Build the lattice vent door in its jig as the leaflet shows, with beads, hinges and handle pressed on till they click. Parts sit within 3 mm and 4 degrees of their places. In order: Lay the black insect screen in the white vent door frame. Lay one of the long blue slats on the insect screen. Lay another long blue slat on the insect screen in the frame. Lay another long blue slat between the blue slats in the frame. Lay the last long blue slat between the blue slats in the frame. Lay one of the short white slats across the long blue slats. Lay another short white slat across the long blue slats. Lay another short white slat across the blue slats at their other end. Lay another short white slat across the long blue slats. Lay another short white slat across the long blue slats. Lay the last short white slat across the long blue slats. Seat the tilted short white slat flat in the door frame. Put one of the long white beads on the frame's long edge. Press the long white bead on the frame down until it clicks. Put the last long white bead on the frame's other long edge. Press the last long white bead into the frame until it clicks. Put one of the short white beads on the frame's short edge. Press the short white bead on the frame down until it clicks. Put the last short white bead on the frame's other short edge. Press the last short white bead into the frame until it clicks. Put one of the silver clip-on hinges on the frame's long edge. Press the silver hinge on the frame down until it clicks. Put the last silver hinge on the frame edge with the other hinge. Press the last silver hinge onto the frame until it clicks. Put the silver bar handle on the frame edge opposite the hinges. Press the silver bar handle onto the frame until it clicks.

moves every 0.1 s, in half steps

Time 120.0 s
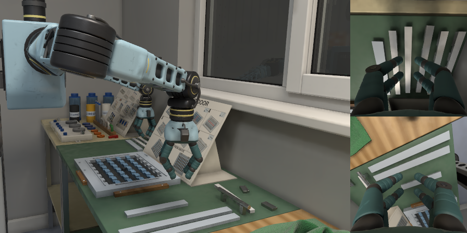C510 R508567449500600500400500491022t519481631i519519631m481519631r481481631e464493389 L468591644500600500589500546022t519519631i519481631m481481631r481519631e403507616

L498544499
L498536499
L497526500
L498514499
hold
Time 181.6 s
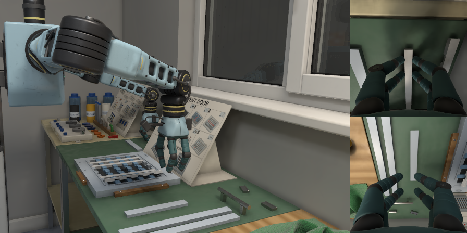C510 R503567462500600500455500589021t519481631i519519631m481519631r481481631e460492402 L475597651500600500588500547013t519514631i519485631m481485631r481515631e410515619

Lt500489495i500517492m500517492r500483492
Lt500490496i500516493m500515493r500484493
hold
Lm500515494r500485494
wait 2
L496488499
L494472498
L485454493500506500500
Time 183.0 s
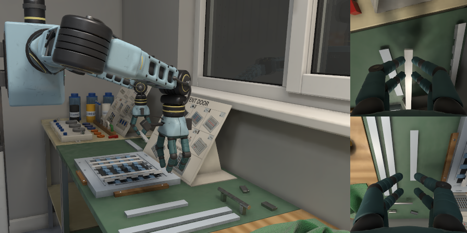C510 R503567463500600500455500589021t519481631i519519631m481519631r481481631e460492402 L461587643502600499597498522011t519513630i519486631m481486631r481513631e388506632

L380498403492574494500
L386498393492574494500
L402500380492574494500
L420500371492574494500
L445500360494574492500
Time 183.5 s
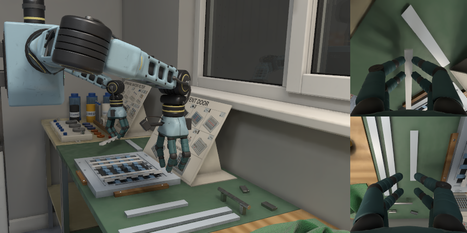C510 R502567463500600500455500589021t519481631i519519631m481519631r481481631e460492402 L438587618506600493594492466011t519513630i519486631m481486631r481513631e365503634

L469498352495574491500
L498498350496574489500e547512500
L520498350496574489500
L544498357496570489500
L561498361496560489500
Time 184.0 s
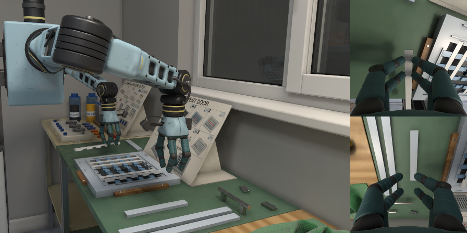C510 R503567463500600500455500589021t519481631i519519631m481519631r481481631e460492402 L439587585508599488559485421011t519513630i519486631m481486631r481513631e376506634

L576498368498540493500e639530464
L585498373e642530449
L593498382e637524435
L595498389
L585500407
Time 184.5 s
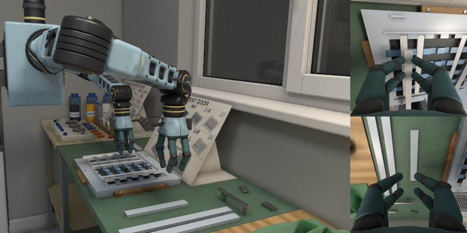C510 R503567463500600500455500589021t519481631i519519631m481519631r481481631e460492402 L456587560508599486544484412011t519513630i519486631m481486631r481513631e407512622

L573504425
L551512451
L533518470
L517518486
L507512495
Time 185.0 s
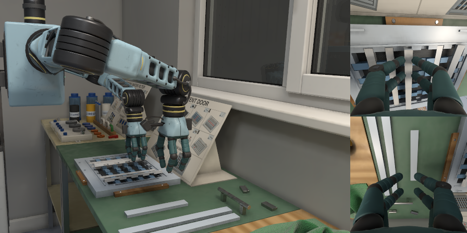C510 R503567462500600500455500589021t519481631i519519631m481519631r481481631e460492402 L470590546508599486544483412011t519513630i519486631m481486631r481513631e418516611

hold
L497502500
hold
L497500500498500499500
hold
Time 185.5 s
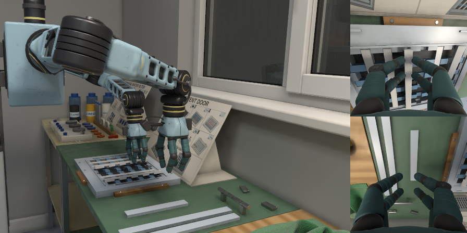C510 R503567462500600500455500589021t519481631i519519631m481519631r481481631e460492402 L470591546509598485544483412011t519513630i519486631m481486631r481513631e418517611

hold
hold
L499502502
L499506502
L496508502
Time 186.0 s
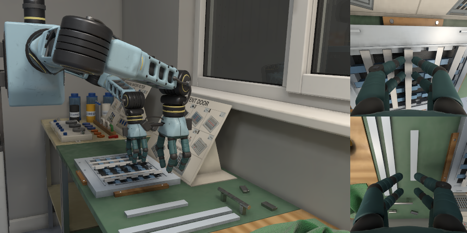C510 R503567462500600500455500589021t519481631i519519631m481519631r481481631e460492402 L470591546509598485544482412011t519513630i519486631m481486631r481513631e418517611

L494508501
L494506501499500502500
L497506500
L499504502499500502500
L497504503
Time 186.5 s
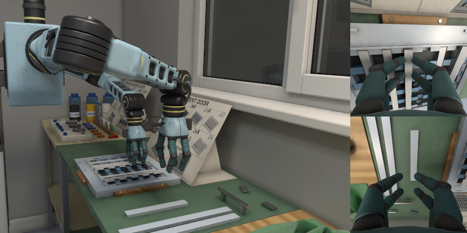C510 R503567462500600500455500589021t519481631i519519631m481519631r481481631e460492402 L470593546508598484544482412011t519513630i519486631m481486631r481513631e418518611

L497504503503500503500
L499506502509500505500
L498508499516500508500
L500512497524500512500
L499500502498500499500
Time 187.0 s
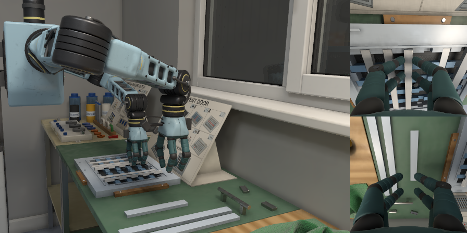C510 R502567462500600500455500589021t519481631i519519631m481519631r481481631e460492402 L470593546503600493545493411011t519512630i519486631m481486631r481513630e422517607

L496498505493500496500
L496500505
hold
hold
hold
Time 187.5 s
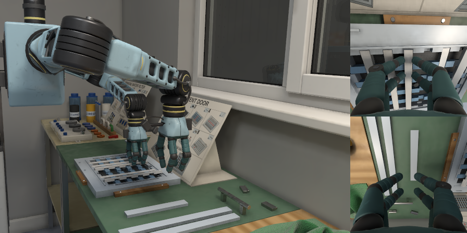C510 R503567462500600500455500589021t519481631i519519631m481519631r481481631e460492402 L470593546505599489545488411011t519513630i519486631m481486631r481513630e420517609

L497500500503500500500
L497504500509500505500
L498508499518500510500
L500510497522500511500
hold
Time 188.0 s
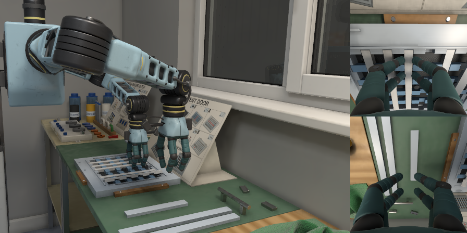C510 R503567462500600500455500589021t519481631i519519631m481519631r481481631e460492402 L470595546500600499545500411011t519513630i519486630m481486631r481513631e424517604

L498502499507500504500
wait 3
Lt500494498i500511496m500511496r500489496
Lt500498500i500503499m500503499r500497499
Lt500501500i500499500m500499500r500501500
Lt500503500i500497500m500497500r500504500
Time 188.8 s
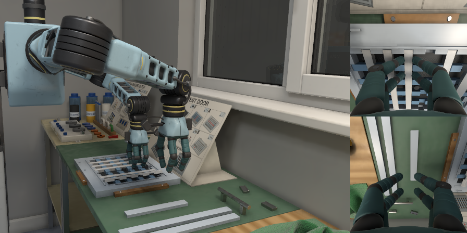C510 R503567462500600500455500589021t519481631i519519631m481519631r481481631e460492402 L470595546499600501545502411013t519514631i519485631m481485631r481514631e425517602

Lt500504500i500497500m500497500
hold
Lt500502500i500499500
hold
hold
Lt500501500
hold
Lr500501500
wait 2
L497486500
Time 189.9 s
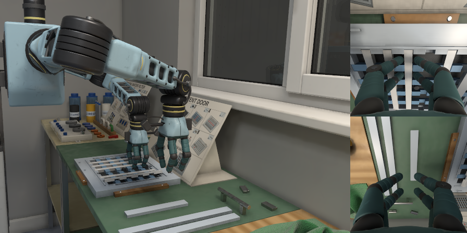C510 R503567462500600500455500589021t519481631i519519631m481519631r481481631e460492402 L470595546499600501545502411019t519518630i519482631m481482631r481518631e425517602

L496472502501498498500
L491458514501494496500m500499500
L483456530502486494500t500497501i500505500m500505500r500496501
L469466563503474490500
L458480595506460487500t500496500m500505500r500496500
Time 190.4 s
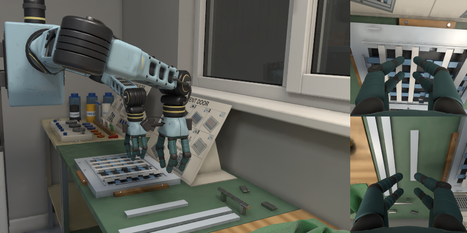C510 R503567462500600500455500589021t519481631i519519631m481519631r481481631e460492402 L468588549502600502550501413017t519517631i519484631m481484631r481517631e422513609

L453490625505448481500t500495500i500505500m500505500r500494500
L456492643505440478500t500495500i500505500m500505500r500494500
L467492652503438474500t500495500i500505500m500505500
L479492657503438474500t500495500i500505500m500505500r500494500
L497494656500438472500t500495500i500505500m500505500r500494500
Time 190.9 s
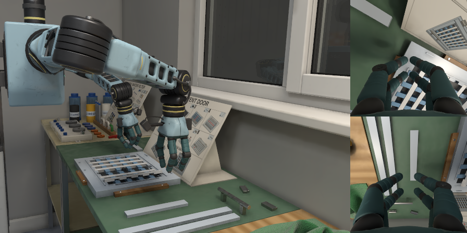C510 R503567463500600500455500589021t519481631i519519631m481519631r481481631e460492402 L460585582518598510583490446001t519509631i519492631m481492631r481509631e398509628

L513494656499438470500i500503500m500502500r500497500
L530492655497438469500t500496498i500506497m500507497r500494497e430484522
L545492652494440469500t500492496i500512494m500513494r500487494
L560492646491440467500i500512495
L571492640490442465500t500497499i500505498m500506498r500494498
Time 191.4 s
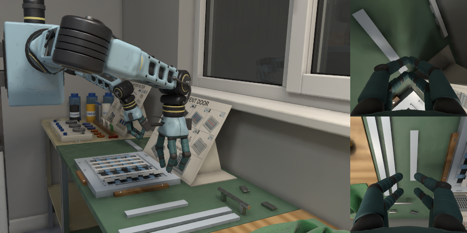C510 R503567463500600500455500589021t519481631i519519631m481519631r481481631e460492402 L466584614532593518594470486000t519506631i519494631m481494631r481506631e382507633

L583492632489444463500t500497499
L586494621488446464500
L582494602488454467500t500497499r500495497
L568494580489462473500m500505497
L549494554492474478500i500504498
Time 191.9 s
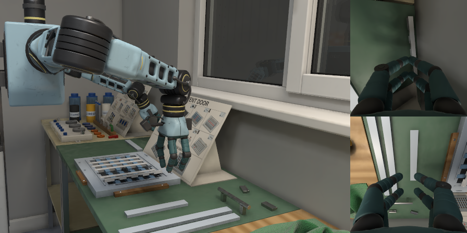C510 R503567463500600500455500589021t519481631i519519631m481519631r481481631e460492402 L484582642546585525581448527000t519506631i519494631m481494631r481506631e387510631

L533496532494484485500
L518500515499492492500t500498499m500505498e518502494
L511504506r500495498
hold
Lm500505498
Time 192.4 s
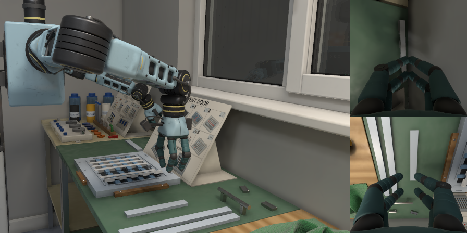C510 R503567463500600500455500589021t519481631i519519631m481519631r481481631e460492402 L491582648550582528573443537000t519507631i519494631m481494631r481506631e391511630

hold
L498500499r500496498
Lm500504498
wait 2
L511518506497500500500
L524536512496500499500
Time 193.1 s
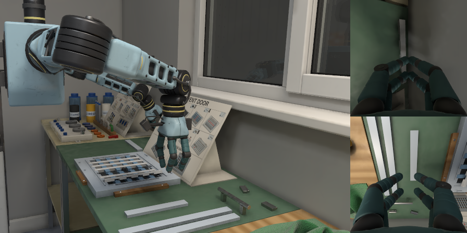C510 R502567463500600500455500589021t519481631i519519631m481519631r481481631e460492402 L492585649550582527573443537000t519507631i519494631m481494631r481506631e392512630

L531548516
L530544514
L522536511
L515526507r500496498
L507520504
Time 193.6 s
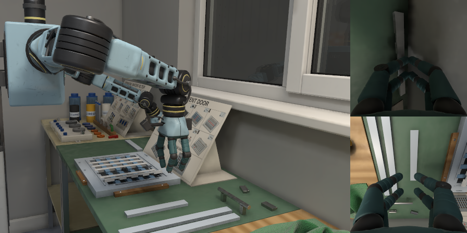C510 R503567463500600500455500589021t519481631i519519631m481519631r481481631e460492402 L498593652550582526573443538000t519507631i519494631m481494631r481506631e400517624

L503518500
L500512500i500503498
Lm500503498r500496498
Lr500496498
Lt500498499m500502499
hold
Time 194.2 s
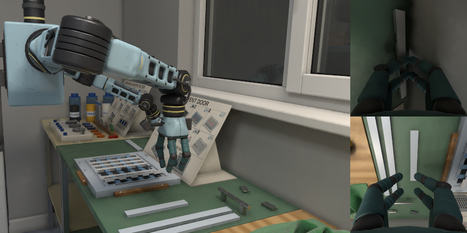C510 R502567462500600500455500589021t519481631i519519631m481519631r481481631e460492402 L498595652551582527573443537000t519507631i519495630m481495630r481507631e402518623

Lr500496498
L494504498
L488504495m500501499
L479504491i500501499
L469502484t500498498r500496498
L458502481t500498499
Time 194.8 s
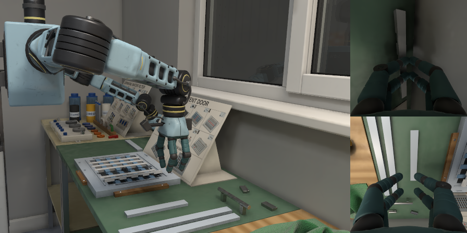C510 R503567462500600500455500589021t519481631i519519631m481519631r481481631e460492402 L495595650551582527573443537000t519507630i519495629m481495629r481507630e399518625

L454502480t500499499m500501500
L453502479
L452502476
L452502476t500500501i500497502m500496502r500501501
L451502478
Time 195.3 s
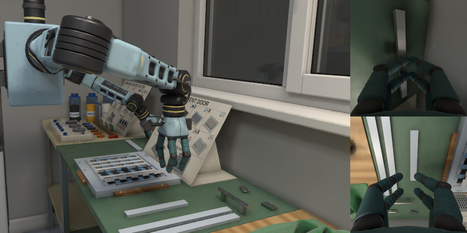C510 R503567463500600500455500589021t519481631i519519631m481519631r481481631e460492402 L485595645551582527573442537000t519508631i519494630m481494629r481508631e388517629

L451504478i500498502m500497502e464490512
L453504479t500501499i500497500m500496500r500501499
L461504481t500496497i500503498m500502498r500494496
L469504484t500492495i500509494m500508494r500488492
L476502488t500491495i500511494m500510494r500486492
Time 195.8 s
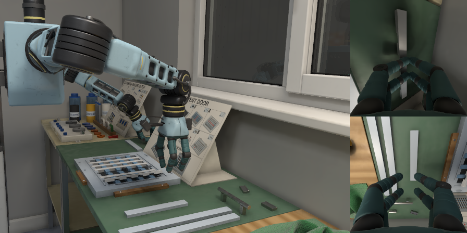C510 R503567463500600500455500589021t519481631i519519631m481519631r481481631e460492402 L476595641551582527573443537000t519507629i519496628m481495628r481507629e381515631

L482500493t500498499i500501499m500501500r500497498
Lt500500501i500498501m500497502r500500501
Lt500501501i500498501
Lm500498501
L498502499t500499499r500499499
Lt500495497i500504498m500504498r500493496
L497500497t500491496i500510495m500509495r500487493
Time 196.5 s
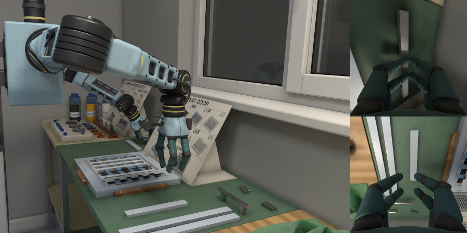C510 R503567463500600500455500589021t519481631i519519631m481519631r481481631e460492402 L475595640551582527573443538000t519508630i519495629m481495628r481508630e379515632

L491488495t500494498i500506497m500506497r500491496
L482472490499500502500t500500501i500498501m500498501r500499500
L478454482495500509500t500501500r500501500
L485446472491500521500t500501500m500498501
L511458465481500542500t500504500i500496501m500495501r500503501
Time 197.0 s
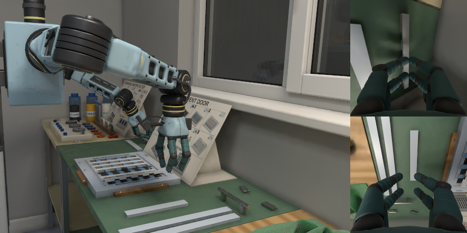C510 R502567463500600500455500589021t519481631i519519631m481519631r481481631e460492402 L471589637546585525576448539000t519508630i519493629m481493629r481508629e376511633

L539478459473500558500t500509501i500490502m500489502r500510502
L554490457468500564500t500512501i500486502m500486502r500513502
L553494458469500560500
L539492465476500545500i500494500m500494500
L525494476484500528500t500501500i500498500m500498500r500502500
